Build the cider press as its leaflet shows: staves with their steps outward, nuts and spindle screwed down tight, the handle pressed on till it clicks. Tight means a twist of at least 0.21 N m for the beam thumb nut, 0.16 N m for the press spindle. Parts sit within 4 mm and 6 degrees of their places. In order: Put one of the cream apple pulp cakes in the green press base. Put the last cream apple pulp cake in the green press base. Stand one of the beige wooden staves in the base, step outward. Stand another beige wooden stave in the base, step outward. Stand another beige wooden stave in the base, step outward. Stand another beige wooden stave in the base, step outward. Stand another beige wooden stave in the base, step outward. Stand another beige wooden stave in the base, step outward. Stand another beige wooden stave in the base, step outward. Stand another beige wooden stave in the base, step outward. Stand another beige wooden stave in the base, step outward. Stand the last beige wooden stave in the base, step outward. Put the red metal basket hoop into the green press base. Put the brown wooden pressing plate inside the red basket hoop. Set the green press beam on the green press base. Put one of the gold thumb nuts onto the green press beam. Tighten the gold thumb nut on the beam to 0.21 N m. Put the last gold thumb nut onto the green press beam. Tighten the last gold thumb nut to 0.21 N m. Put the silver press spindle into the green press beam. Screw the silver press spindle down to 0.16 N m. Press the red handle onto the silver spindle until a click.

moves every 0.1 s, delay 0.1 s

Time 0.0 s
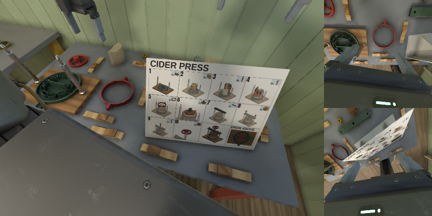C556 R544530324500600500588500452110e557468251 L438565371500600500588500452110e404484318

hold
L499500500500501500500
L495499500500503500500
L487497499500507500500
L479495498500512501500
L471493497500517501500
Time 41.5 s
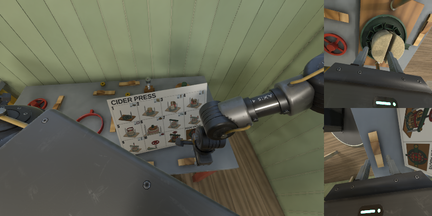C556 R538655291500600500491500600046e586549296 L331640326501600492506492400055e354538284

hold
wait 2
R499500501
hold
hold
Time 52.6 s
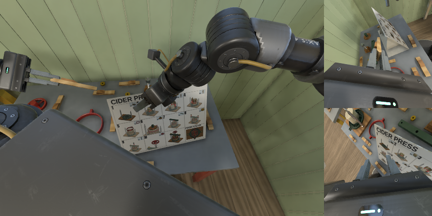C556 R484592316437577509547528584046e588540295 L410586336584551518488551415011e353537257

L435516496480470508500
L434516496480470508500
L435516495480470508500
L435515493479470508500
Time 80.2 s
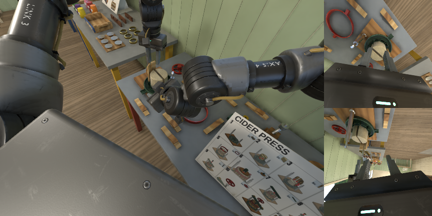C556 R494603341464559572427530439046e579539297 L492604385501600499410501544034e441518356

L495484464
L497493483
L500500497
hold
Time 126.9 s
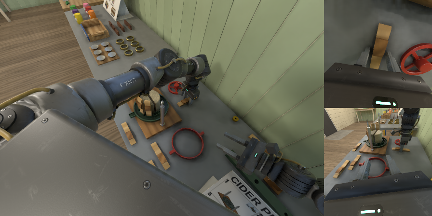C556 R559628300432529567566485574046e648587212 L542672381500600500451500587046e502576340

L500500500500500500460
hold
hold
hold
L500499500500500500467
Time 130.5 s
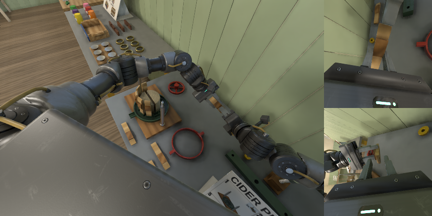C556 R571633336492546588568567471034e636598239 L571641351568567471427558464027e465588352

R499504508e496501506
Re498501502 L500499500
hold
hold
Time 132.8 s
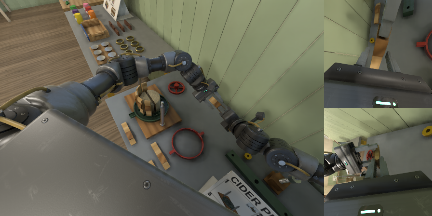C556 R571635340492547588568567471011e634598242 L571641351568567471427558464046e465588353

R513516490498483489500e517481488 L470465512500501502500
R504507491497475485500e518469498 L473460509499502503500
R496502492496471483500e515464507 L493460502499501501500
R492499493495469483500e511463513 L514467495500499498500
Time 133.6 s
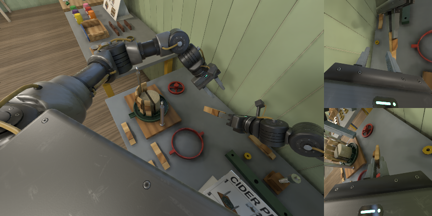C556 R570638335461562568591536520011e642579244 L566621353568568471427558464046e459578357

R486490494494470483500
R487490493493470483500
R489488493493470483500e482458537
R489486494493470483500e477456538
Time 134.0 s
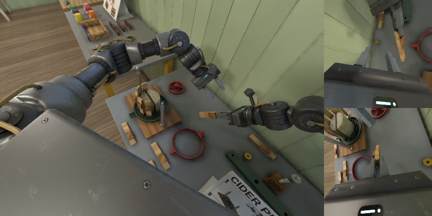C556 R566635332453577544582519553011e640566255 L566621353568568471427558464046e460578357

R491483495495470483500
R493479496496469483500
R498475497497469482500
R501470498498470481500
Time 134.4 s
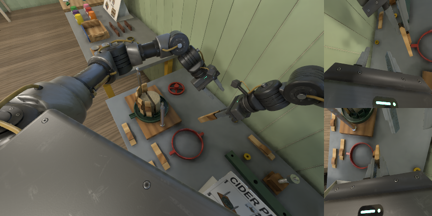C556 R563628330460590519554506584011e628547271 L566623353568568471427558464046e460579357

R505465499500470480500e465445521
R507461499501469480500e464443515
R510458498500469481500e463444510
R511457497499468482500
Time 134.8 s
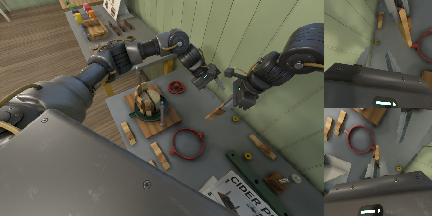C556 R566612329480598506517497598011e615525278 L566621353568567471427558463046e460578357

R513458495498468482500
R512460496498470483500
R508473497498481488500
R503487499
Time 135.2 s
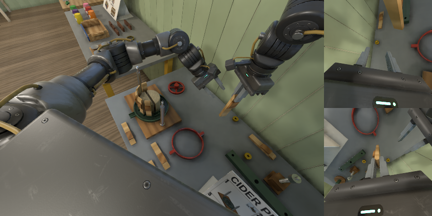C556 R570598328500600500480500598011e603509278 L566621353568567471427558464046e460578357

R501498499500498499500
hold
R501501500
hold
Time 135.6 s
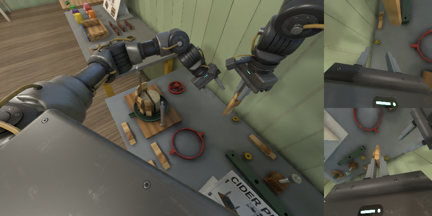C556 R570598328501600500478500598011e602508278 L566621353568568471427558464046e460578357

B500500497
B500500487
B500500472
R502500499 L503500498 B500500456
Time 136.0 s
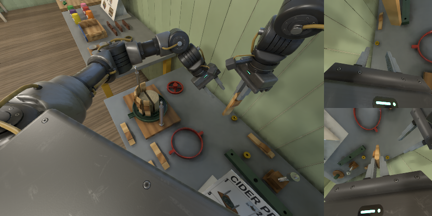C556 R570598328501600500478500598011e603508278 L566621353568567471427558463046e461578357

R503500498 B500500444
B500500435
R501499499500501500500 L501500499 B500500428
R500499499 B500500424
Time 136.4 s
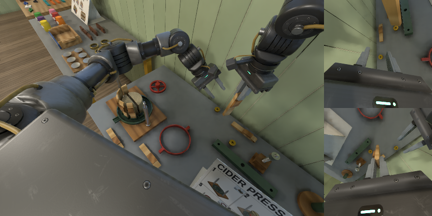C556 R570598328501600500478500598011e601508281 L566621353568567471427558464046e457578356

B500500424
B500500427
L500499500 B500500432
B500500442
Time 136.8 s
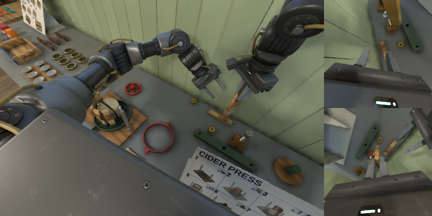C556 R570598328501600500479500598011e601508281 L567621353568568471427558464046e457578356

B500500454
R498500501 B500500468
L497500501 B500500483
R498500501 B495500495
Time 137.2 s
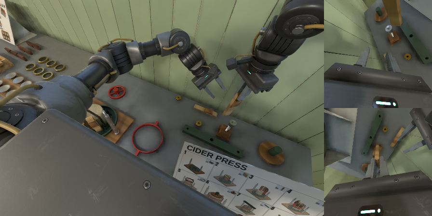C556 R570598328500600500479500598011e602508279 L567621353568568471427558464046e459578357

R498499501500499500500 L497500501 B482500500
B467500501
B459500500
B462500500
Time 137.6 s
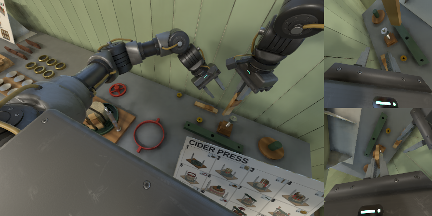C556 R570598327500600499478501598011e602508278 L566622352568567470427557463046e460578357

B474500500
B489500502
B499500509
R503505507 B502500520
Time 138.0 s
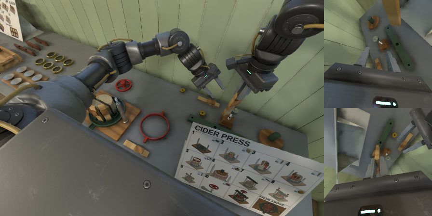C555 R570597328501600501478499598011e603508279 L567620353568568471427558464046e461578359

L499500501 B501500533
R495496496 B500500544
B499500553
R498500501 L498500501 B500500562
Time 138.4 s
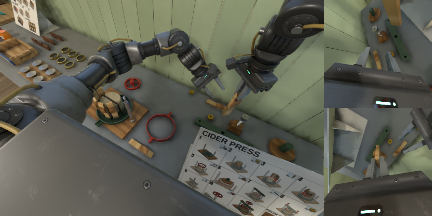C555 R570597328501600500478500598011e603508279 L566621353568568471427558464046e460578358

B500500569
B501500575
B500500579
R497498499 B500500581
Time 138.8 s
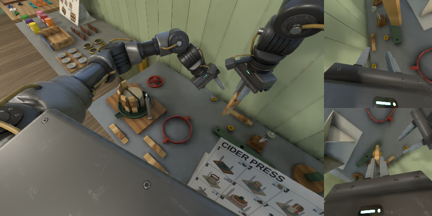C556 R570598328500600500478500598011e603508275 L566621353568568471427558463046e463578358

L499499499 B500500583
B500500582
B500500579
B500500573
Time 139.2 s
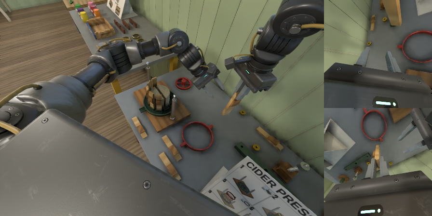C556 R570598328500600500478500598011e603508275 L566621353568567471427558464046e463578358

B500500569
B500500562
R501500499 B500500553
B500500542
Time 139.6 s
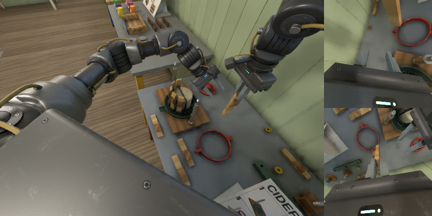C556 R570597328501600500478500598011e603508276 L566621353568567471427558464046e463578358

R502500499 L502500499 B500500531
B500500520
R502499498
L501500499
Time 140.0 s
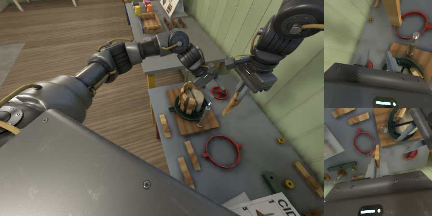C556 R570598328501600500478500598011e602508278 L566621353568567471427558464046e460578357

hold
hold
hold
hold
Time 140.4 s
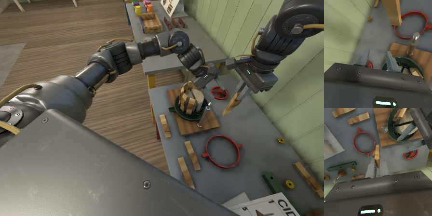C556 R570597328500600500478500598011e602508278 L566621353568568471427558464046e460578357

L477497491502501507500
R498500503 L455496482505503514500
R488502520503502498500 L440499476507503519500
R475505538506503496500 L438508475507503520500e477472508
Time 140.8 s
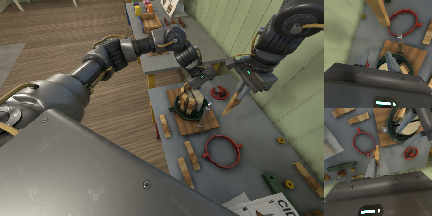C556 R569598330501600501479499598011e600509280 L553620348557578473419549468046e453574359

R464512547506504497500 L441519476507504519500e480469507
R459520544504503499500 L443528478508504519500e488468506
R462534528499500501500 L446537482508503520500e494478503
R468545513496496502500 L449542487509501521500e503483502
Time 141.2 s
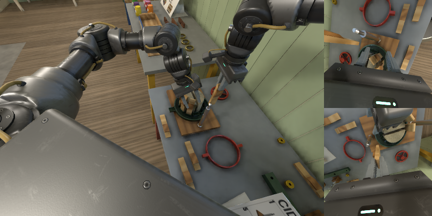C556 R557603345504600505482495598011e587513288 L535628340538590479409533475046e449565361

R478550509495495503500 L451545493510499520500e510486501
R486548512497496502500 L451546496510499520500e513489501
R493540513 L451546499510498519500e516494500
R496531508 L454543500510498518500e519501499
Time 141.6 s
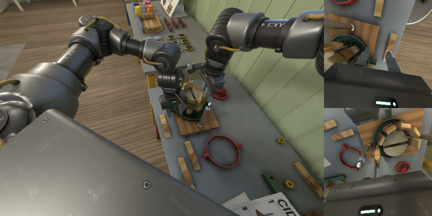C556 R548622350501600499477501597011e573530297 L513647338511599493403509477046e452559361

R499517504 L470527500507499512500e514501499
R501507500 L487512499504500506500
L498501500
R500500499
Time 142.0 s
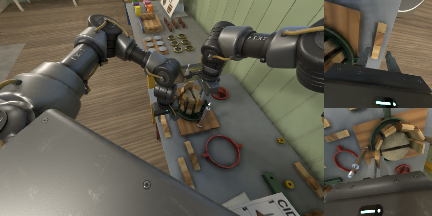C556 R548628351501600500477500597011e572534298 L505655338500600500403500476046e455560361

hold
hold
hold
R499499500
hold
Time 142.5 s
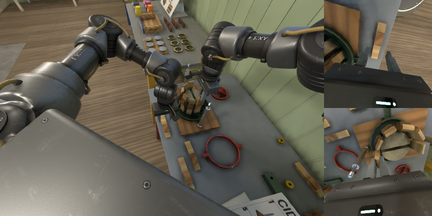C556 R548628351501600500477500597011e572534298 L505655338500600500403500476046e456560361

hold
hold
R502502500 L501517499
R503504499 L502532499
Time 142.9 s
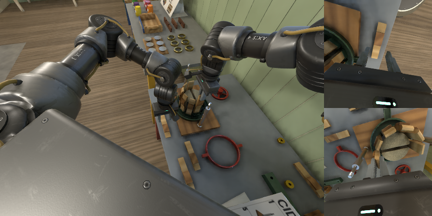C556 R548628351501600500477500597011e572534298 L505655338500600500403500476046e456560361

R503507499 L501540498
R502508500 L500535500
R501510500 L500527500
R500512499 L500519500
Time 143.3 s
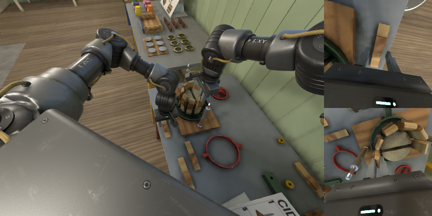C556 R549630351501600500477500597011e573536298 L505669337500600500403500476046e457570359

R500515499e501516502 L500510500
R501516500500501500500e501517502 L500504499
R500512500e501513501
R500505500
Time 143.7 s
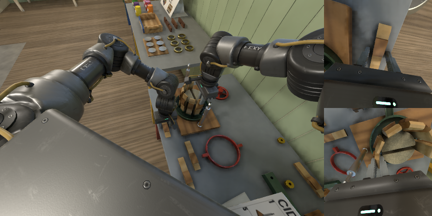C556 R549636351500600500477500597011e573541298 L506672338500600500403500476046e457573359

hold
hold
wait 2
R500500500500500500523 L500500500499500500460
L500500500499500500460
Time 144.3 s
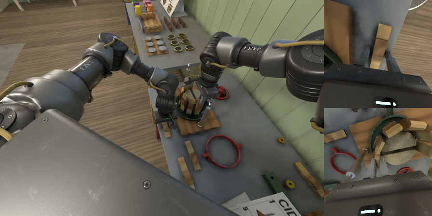C556 R549635351501600500478500597011e573541299 L506671338500600500403500476046e457573359

L500500500500500500460
L500500500500500500462
hold
hold
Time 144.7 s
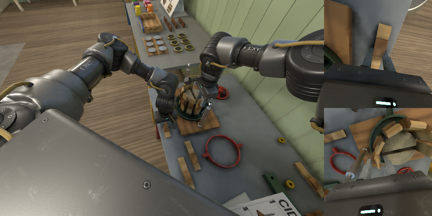C556 R549635351501600500478500597034e573541299 L506671337500600499403500476027e457573359

hold
hold
R501481500500501501500 L502483499500497498500
R502463500499504502500 L506468497498494496500e491478505
